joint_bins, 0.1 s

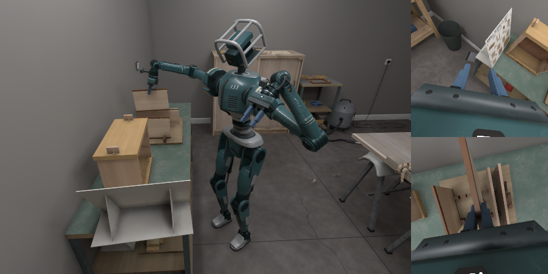R joints 100 98 -84 96 81 -90 25, 370 -606 317, 26 -18 -95, -48 -88 3, 10. L joints 2 74 57 135 90 -107 31, 327 395 463, 72 0 -70, -1 -100 -1, 42. Torso joints 501. Base. Camera 901 969 840, -48 -73 -49, -84 55 0

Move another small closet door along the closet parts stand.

123 127 124 138 126 136 142 0 128 128 128 128 128 128 128 97 128 128 128 128
